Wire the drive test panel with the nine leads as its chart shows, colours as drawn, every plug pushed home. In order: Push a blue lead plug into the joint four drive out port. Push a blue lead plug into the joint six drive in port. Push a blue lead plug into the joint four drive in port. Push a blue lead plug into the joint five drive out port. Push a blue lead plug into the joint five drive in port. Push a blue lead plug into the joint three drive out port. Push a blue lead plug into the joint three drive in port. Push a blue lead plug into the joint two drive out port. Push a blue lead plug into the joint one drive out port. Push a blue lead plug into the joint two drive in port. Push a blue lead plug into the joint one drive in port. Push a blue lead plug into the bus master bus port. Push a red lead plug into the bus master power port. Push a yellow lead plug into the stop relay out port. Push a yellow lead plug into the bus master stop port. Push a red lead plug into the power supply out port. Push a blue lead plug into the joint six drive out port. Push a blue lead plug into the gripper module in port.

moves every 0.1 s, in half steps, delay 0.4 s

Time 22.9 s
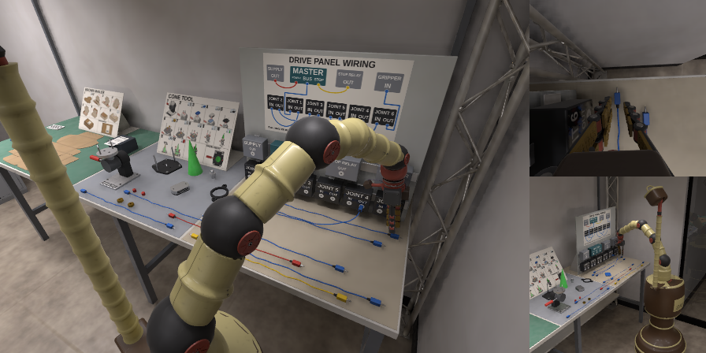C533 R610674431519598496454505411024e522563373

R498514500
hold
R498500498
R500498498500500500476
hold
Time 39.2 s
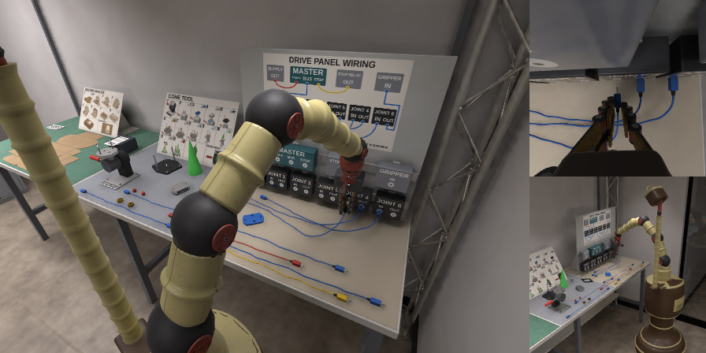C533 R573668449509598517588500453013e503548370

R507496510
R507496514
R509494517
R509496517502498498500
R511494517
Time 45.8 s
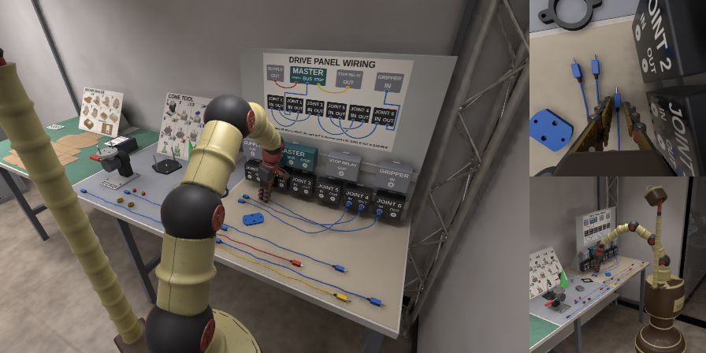C533 R498681490488598516561494579024e479556394

hold
hold
hold
hold
R500480496
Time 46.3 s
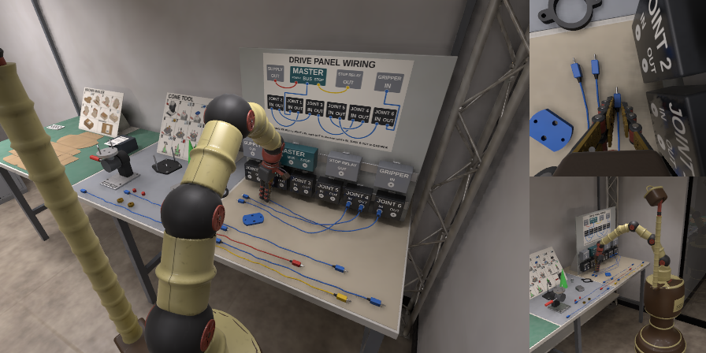C533 R498681490488598516561494579013e479556394

R505466492500502500500
R521454481500506502500
R540454469500512502500
R555462459500526502500
R561470454498538502500
R563478452498548502500
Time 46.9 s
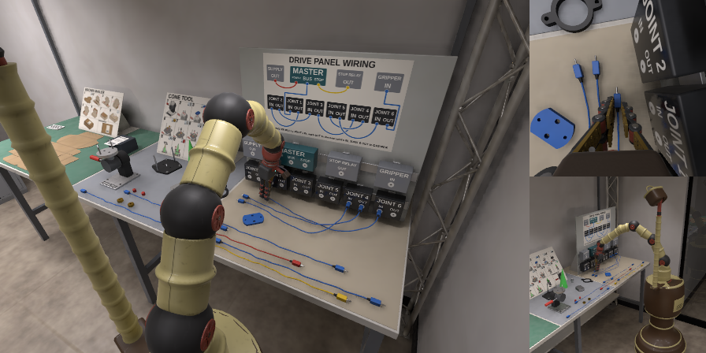C533 R498678490488598516561494579013e479555392

R565480452498554502500
R565482450498556502500
R565482452498558500500
R565484450498558500500
R565484452500556502500
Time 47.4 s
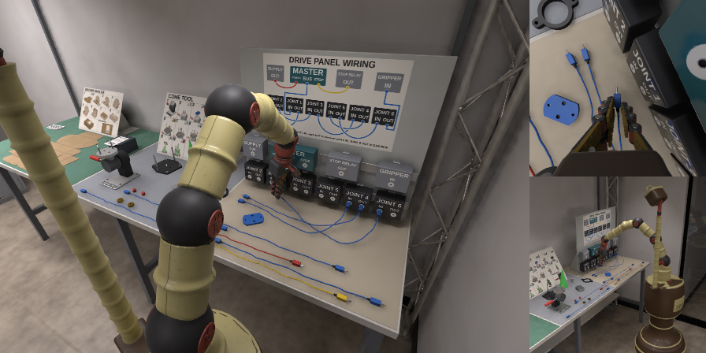C533 R512670480491598519580496559013e483548383

R565482450500556502500
R565482450498558502500
R565484452498556502500
R567488454498554502500
R569492458498546500500
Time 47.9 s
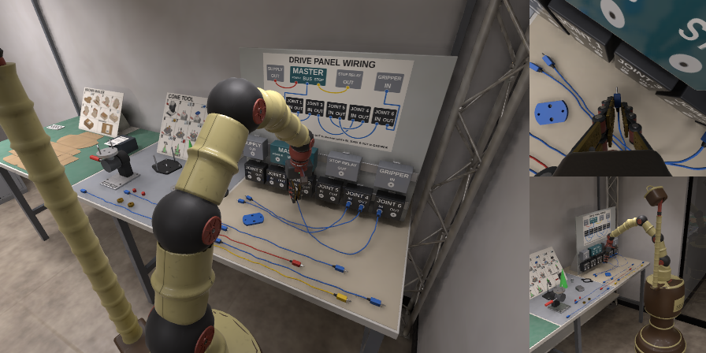C533 R530666468500598521599498511013e486544374

R568496464500534500500
R559506482500520500500
R546514499
R527516512500502498500
R513514513
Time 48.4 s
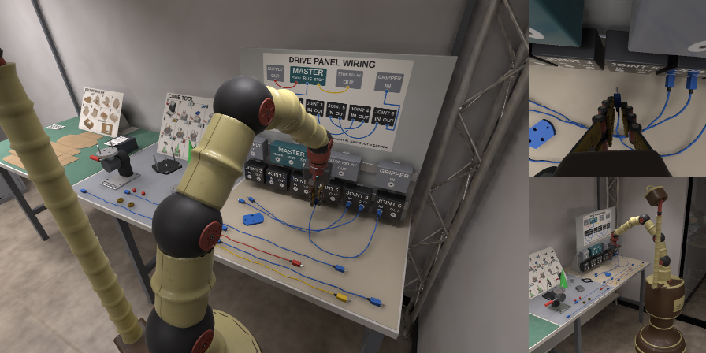C533 R548663456507598518592500462013e490542369

R504506506
R500498500500500500500
hold
hold
R502496500
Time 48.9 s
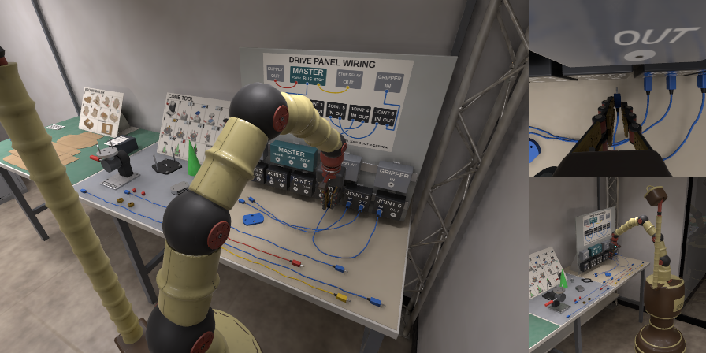C533 R558667456509598517588500453013e496546372

R504496504
R507496508
R509496513
R509496515
R507496514
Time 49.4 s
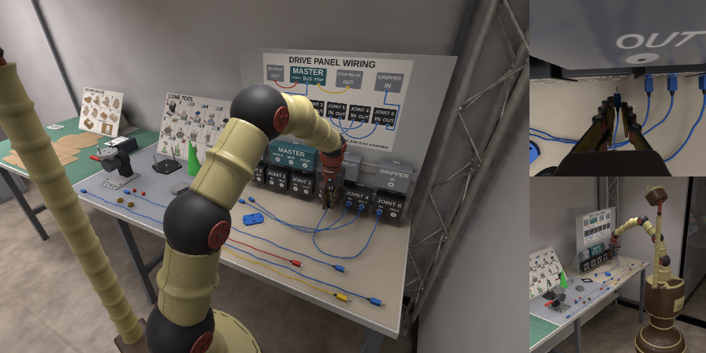C533 R558667457509598517588500453013e497546373

R509494515502500498500
R511494517504500498500
R515492521
R515490523504500496500
hold
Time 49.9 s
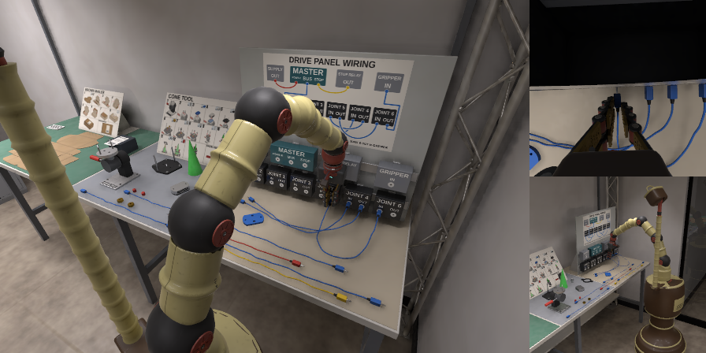C533 R560667460509598516589500454013e498549375

R509492513506502496500
R506492504506502498500
R500494494504502498500
R498494494
R498494494500500498500
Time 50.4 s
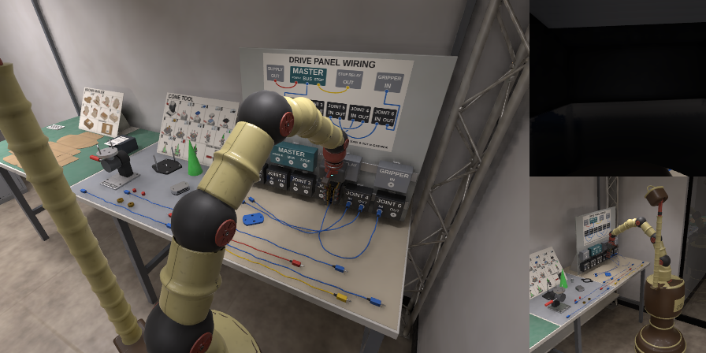C533 R562667463509598516589500454013e500551378

hold
hold
R500494494502500500511
hold
R500494494500502500500
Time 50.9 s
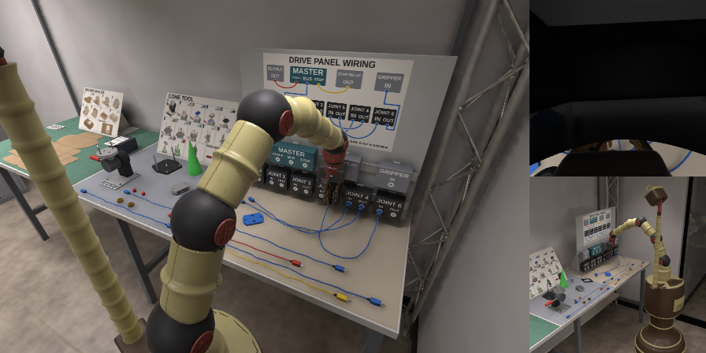C533 R562668463509598517589500454013e499550377

hold
hold
hold
R498496498
R495484490
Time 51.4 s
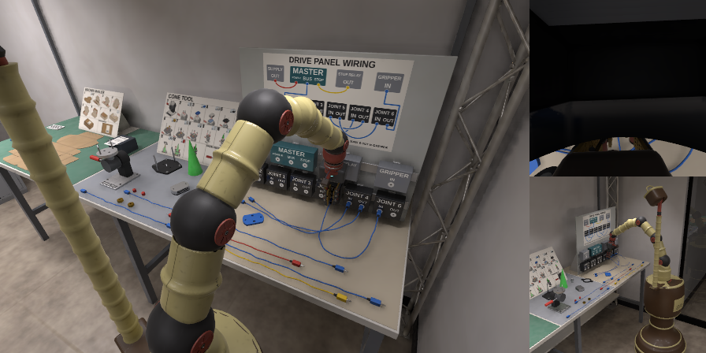C533 R562668463509598517589500454014e499549376

R485472481500498500500
R465466484500496500500
R440470494500490500500
R417480513500478500500
R400492526500466500500
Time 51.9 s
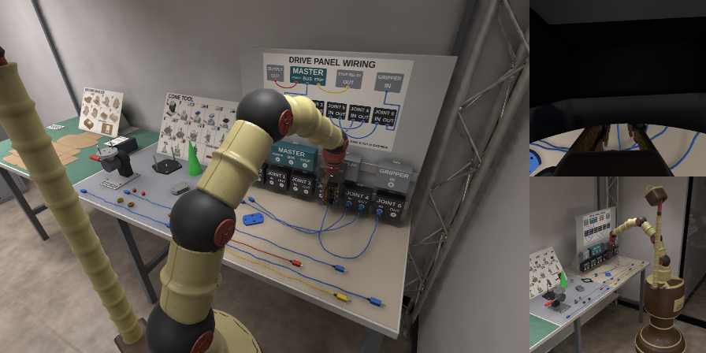C533 R561667462509598517588500453024e498549375

R394502533498454502500
R393504537500446502500
R395506539500442502500
R395506539500442502500
R395506539500442502500
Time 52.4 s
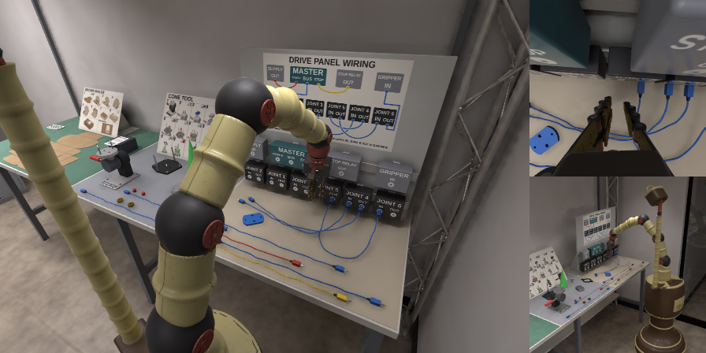C533 R544661463507598518595499467024e489543372

R395506539502440502500
R395506539502440502500
R397508539500444502500
R407512536500452500500
R420516531502460502500
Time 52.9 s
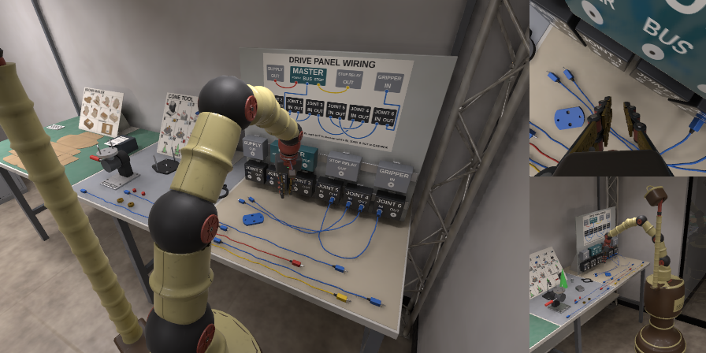C533 R516663474497598518598500518024e481543377

R439520520502474502500
R457524513502486502500
R478526507
R492522501
R500510498
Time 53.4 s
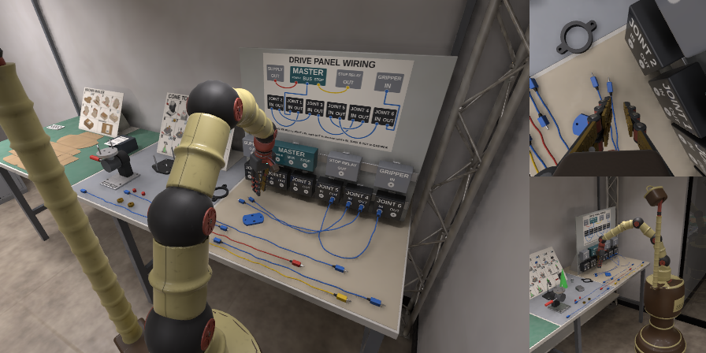C533 R490667484489598514579500561024e474547385

Re503504516
R500496496
hold
R500500498
R500506498
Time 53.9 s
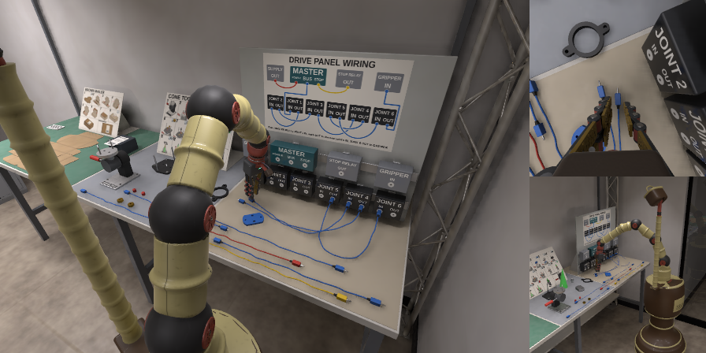C533 R484673486487598514575500566024e472550388

R502518496
R502526496
R500528498
R500522498
R500516496
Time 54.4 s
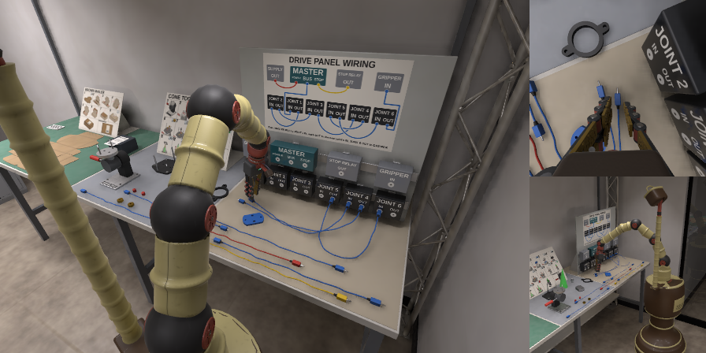C533 R484674486487598514575500566024e472550389

R500506496
hold
R500498498500502500476
hold
hold
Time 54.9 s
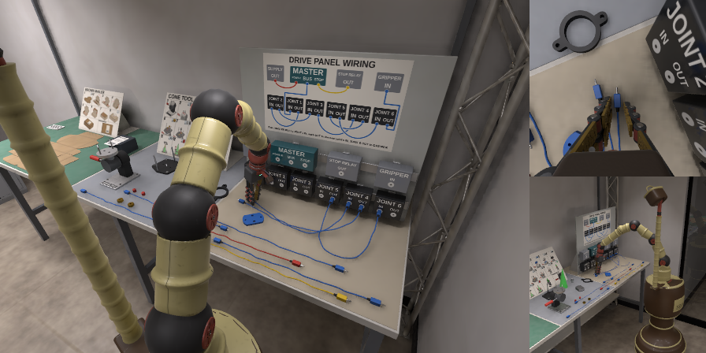C533 R484681486487598514575500566024e473553392

hold
hold
hold
R500496496
hold
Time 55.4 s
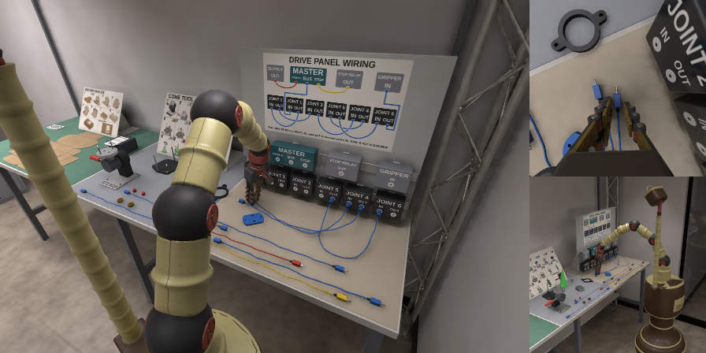C533 R484682486487598514576501566021e473553392

hold
hold
R500480498
R504464494
R525454486500504500500
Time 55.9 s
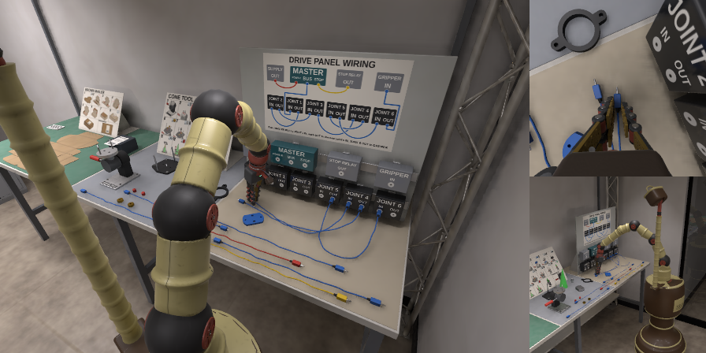C533 R484682486487598514576500565013e473553392

R546454473500512500500
R564458464500526500500
R577466459500540500500
R581476457500550500500
R579478457500554500500
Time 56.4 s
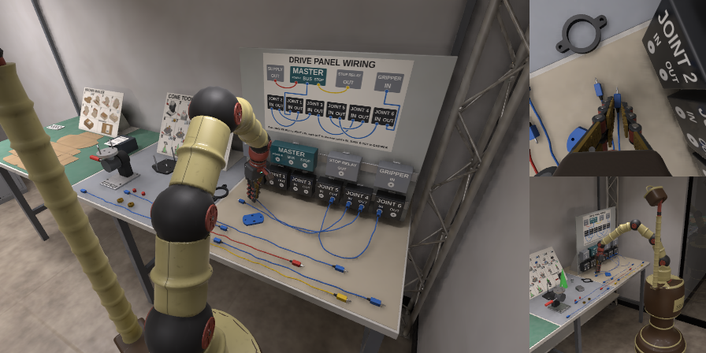C533 R486677485488598515576500565013e474550389

R579482455498556500500
R581480455498558498500
R581482455498558498500
R581480457500558498500
R581482457500556500500
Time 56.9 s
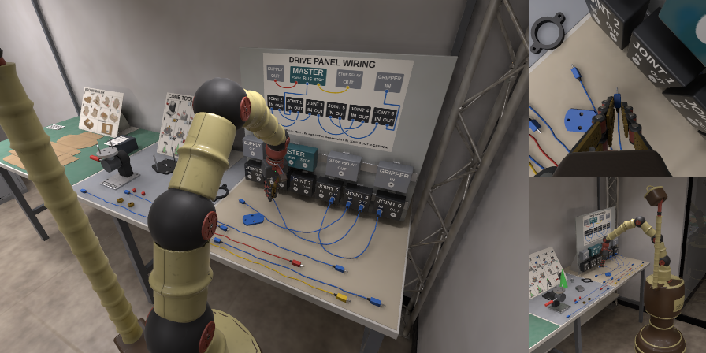C533 R506669475493598519595501533013e479544379

R583484459498554500500
R582488465498546498500
R578496473498536498500
R563506490500522498500
R546514505500510498500
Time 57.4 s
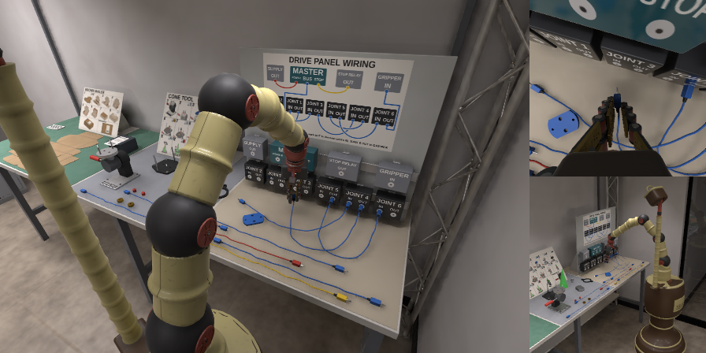C533 R528665464503598519598501480013e483541371

R527516514
R513514513
R504506506
hold
R500494498
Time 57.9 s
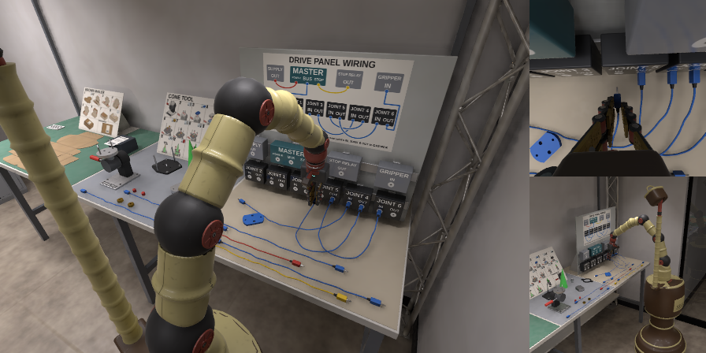C533 R546666460509598517588500453013e490544372

hold
hold
R502496500
R504494504
R507494510
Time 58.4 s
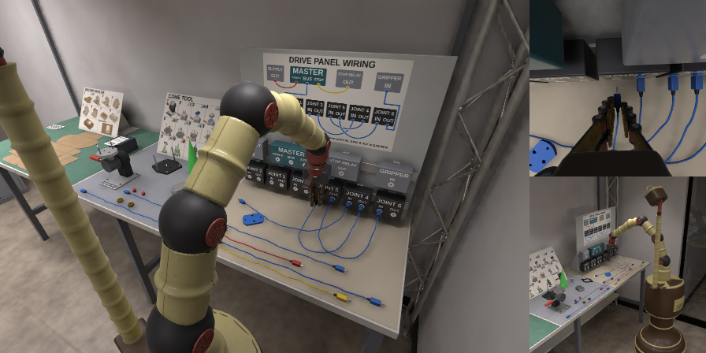C533 R548668462509598517588500453013e492546374

R509496513
R509498513
R507498514
R509496517502500500500
R511494519504500498500
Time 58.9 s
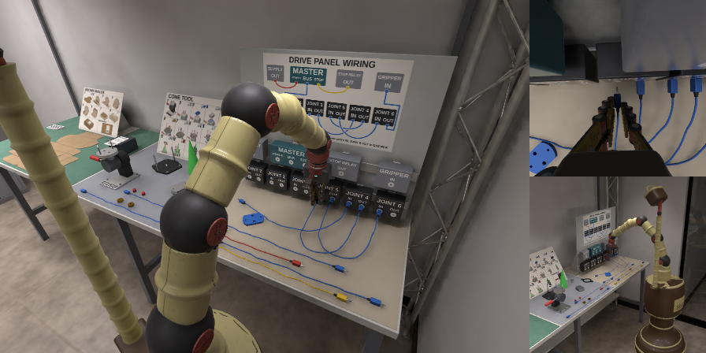C533 R548668464509598517588500453013e492546376

R513492521
R515490523506500496500
hold
hold
R506492504504502498500
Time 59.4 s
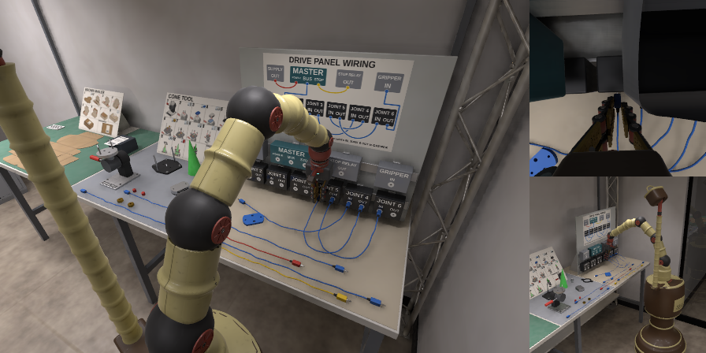C533 R550668467509598516589500453013e494549379

R500494496
R498494494502500498500
hold
hold
R500494496502500500511
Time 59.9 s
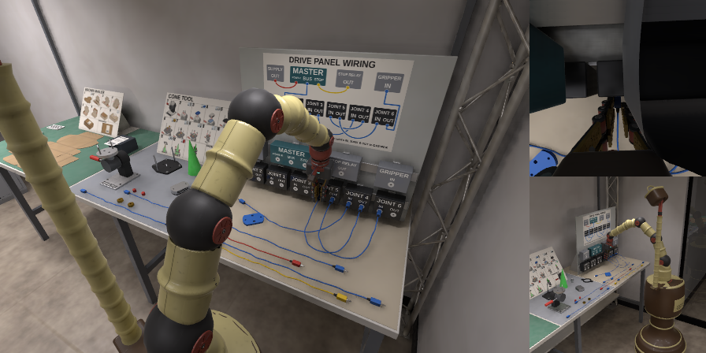C533 R551668469509598516589500454013e495550380

hold
hold
hold
hold
hold
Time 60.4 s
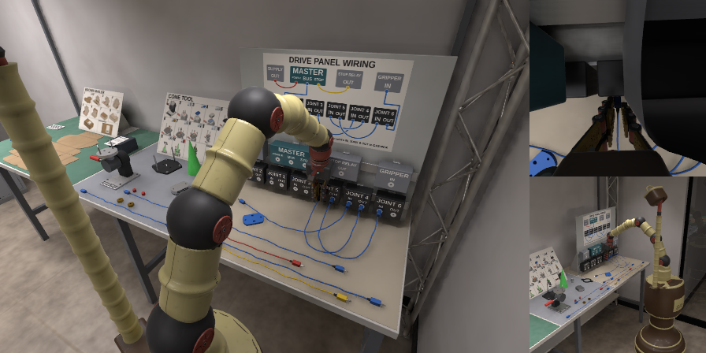C533 R551668469509598517589500454013e494549379

hold
hold
hold
hold
R498496496
R493484488
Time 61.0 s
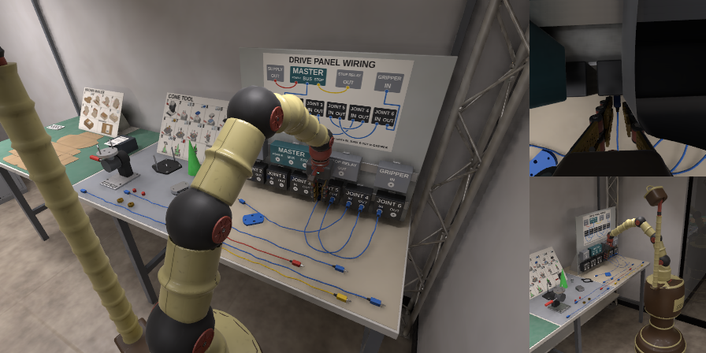C533 R551667468509598517589500454023e494549378

R485472481
R463466482500496500500
R441468488500488500500
R416480503498474500500
R401490516498460500500
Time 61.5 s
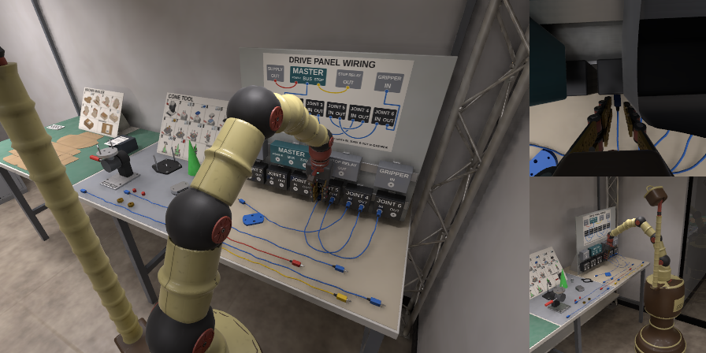C533 R550667468509598517589500454024e493548378

R396500523500450502500
R398504525500444502500
R400504528500442502500
R398506527500440502500
R396506527500440502500
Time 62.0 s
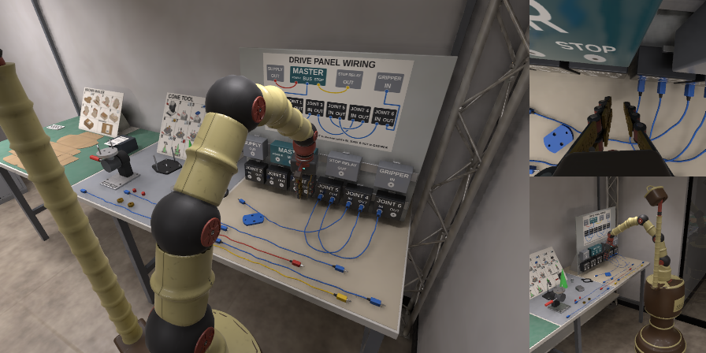C533 R533661467507598518595499470024e485542373

R396506525500440500500
R398506527500442500500
R400508528502442502500
R406510524502448502500
R417514519500456502500
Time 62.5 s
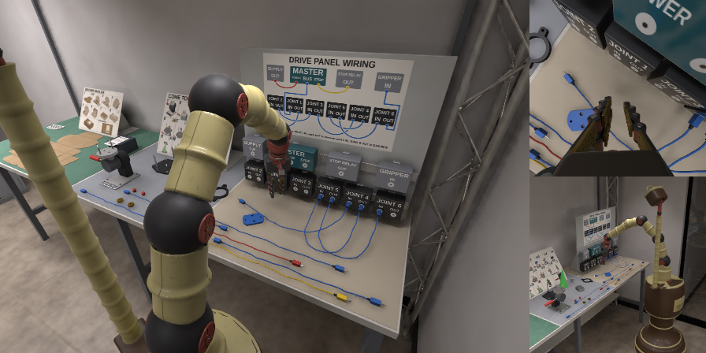C533 R505663475496598518597500523024e477542376

R435522516500470502500
R455526513500482502500
R478528505
R492522499
R500510496
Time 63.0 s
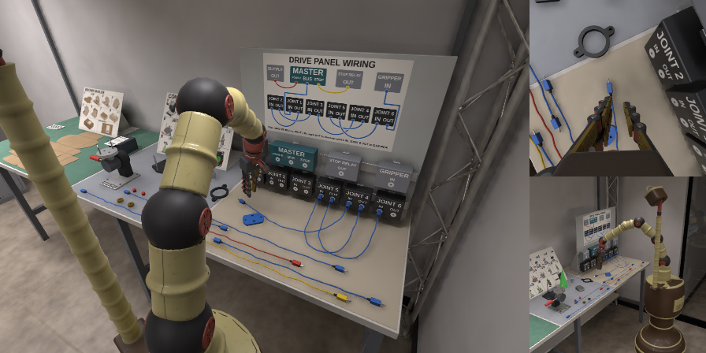C533 R480667482488598514575499566024e469545383

hold
hold
hold
R500508498
R502518496
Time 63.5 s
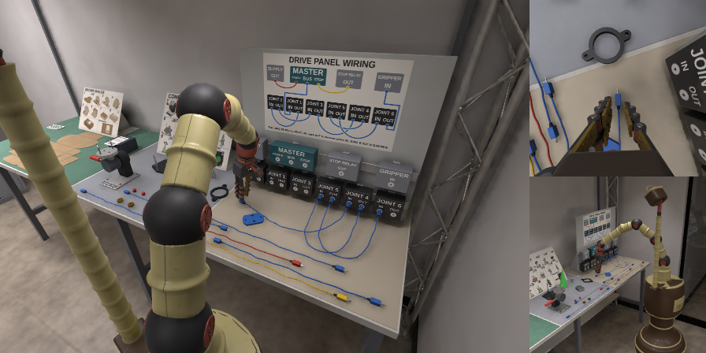C533 R474674484487598513569500572024e468548387

R504526496502498500500
R504526496
R500524494
R500516496
hold
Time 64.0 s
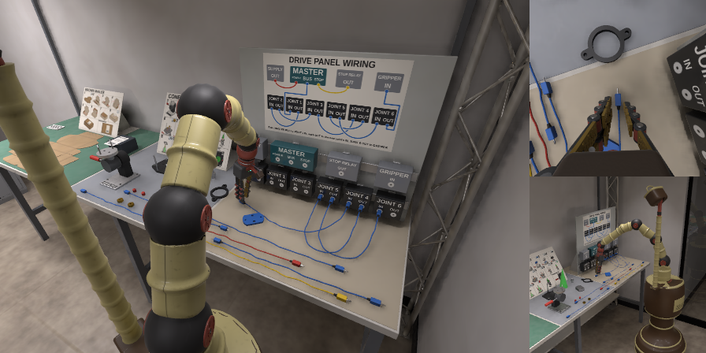C533 R474676483486598513569500572024e468549388

R500498498
R500496498500500500476
hold
hold
hold
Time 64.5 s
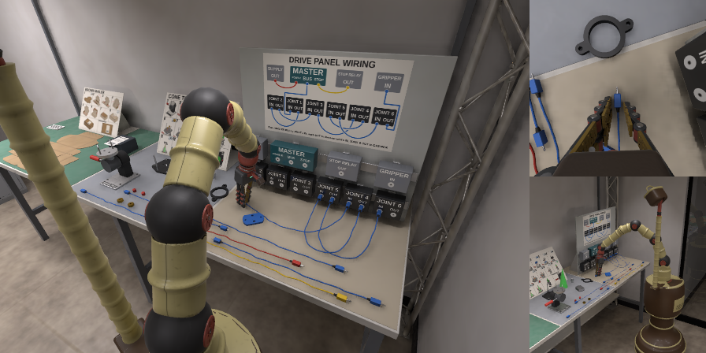C533 R474682483486598513569500573024e469551390

hold
hold
hold
hold
hold
hold
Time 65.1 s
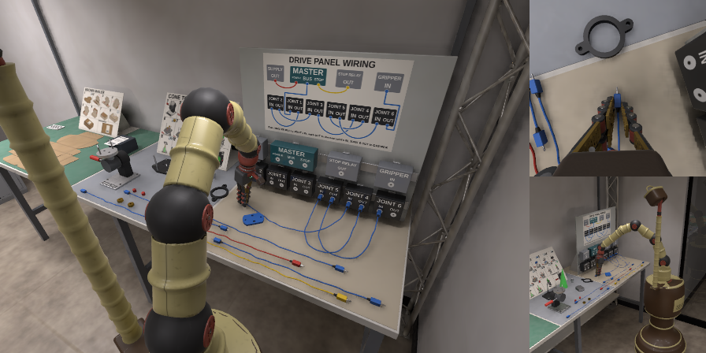C533 R474682483486598513569500573014e469552390

R500480496
R506464494500502500500
R525454488500508500500
R545456481500516500500
R562462476500530502500
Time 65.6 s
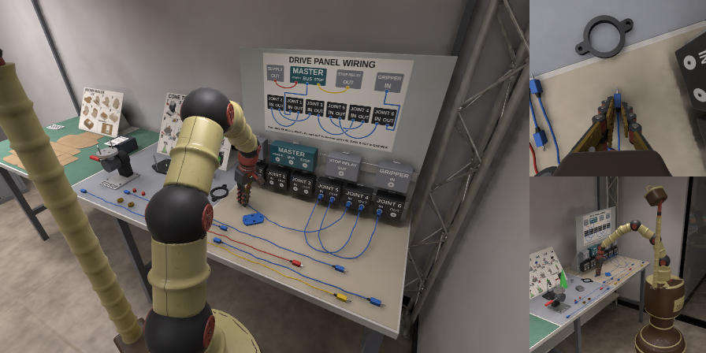C533 R474682483486598513569500573013e469552390

R568468472500544500500
R570476470500554500500
R570478470500558500500
R572480473498558500500
R574480471498558498500
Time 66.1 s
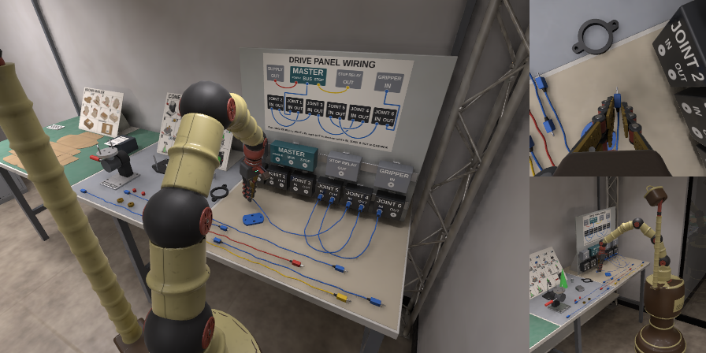C533 R483672480487598515577500563013e471546383

R574482471498558498500
R572480471500558498500
R572482473500558500500
R574484475500558500500
R576490479500550498500
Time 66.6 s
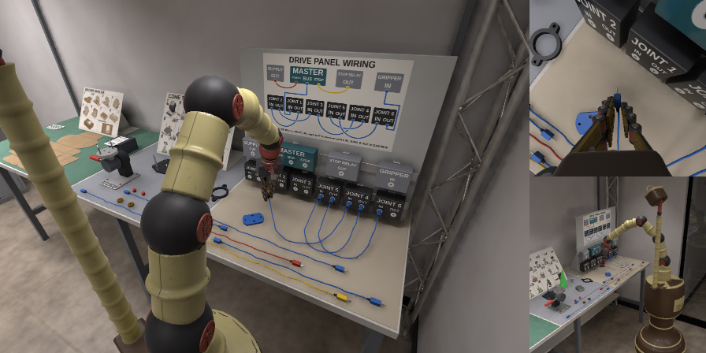C533 R502667473496598519599501516013e476542376

R573494485500540498500
R562504496500526498500
R550512509500512498500
R529516516
R515514515500500500500
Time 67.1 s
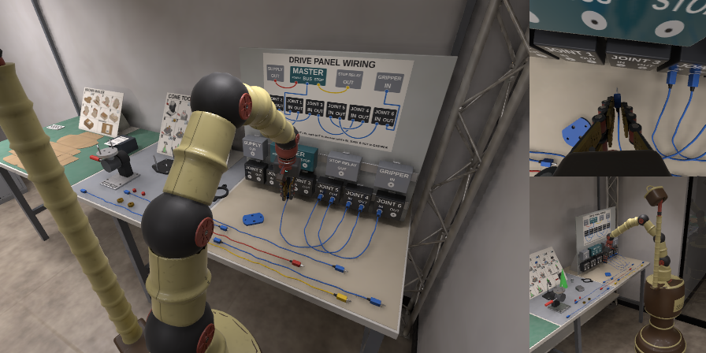C533 R522664467506598518594501465013e480541372

hold
hold
hold
R500498498
Re505498512
